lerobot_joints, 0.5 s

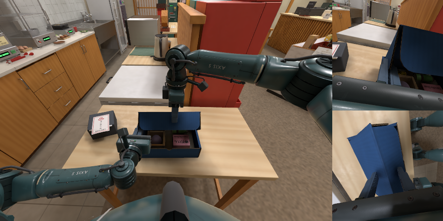R joints 96 14 -93 81 -80 91 -23, 474 -12 197, -7 1 -100, -100 -1 7, 48. L joints 37 42 -81 126 -36 -81 86, 464 127 127, 98 1 -19, 0 -100 -3, 2. Torso joints 401. Base. Camera 113 3 535, 75 3 -66, 4 -100 0
{"right_j1.pos": 95.8, "right_j2.pos": 13.8, "right_j3.pos": -92.7, "right_j4.pos": 81.3, "right_j5.pos": -80.3, "right_j6.pos": 90.5, "right_j7.pos": -23.1, "right_grip.pos": 43, "left_j1.pos": 36.8, "left_j2.pos": 41.6, "left_j3.pos": -80.7, "left_j4.pos": 126.0, "left_j5.pos": -36.0, "left_j6.pos": -81.4, "left_j7.pos": 86.4, "left_grip.pos": 2, "t1.pos": 401.1, "forward.pos": 0.0, "left.pos": 0.0, "turn_left.pos": 0.0}

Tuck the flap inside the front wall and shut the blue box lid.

{"right_j1.pos": 97.6, "right_j2.pos": 17.1, "right_j3.pos": -95.8, "right_j4.pos": 92.8, "right_j5.pos": -93.1, "right_j6.pos": 82.5, "right_j7.pos": -14.2, "right_grip.pos": 28, "left_j1.pos": 36.8, "left_j2.pos": 42.1, "left_j3.pos": -80.4, "left_j4.pos": 126.4, "left_j5.pos": -34.4, "left_j6.pos": -80.6, "left_j7.pos": 86.9, "left_grip.pos": 0, "t1.pos": 400.9, "forward.pos": 0.1, "left.pos": 0.0, "turn_left.pos": 0.0}
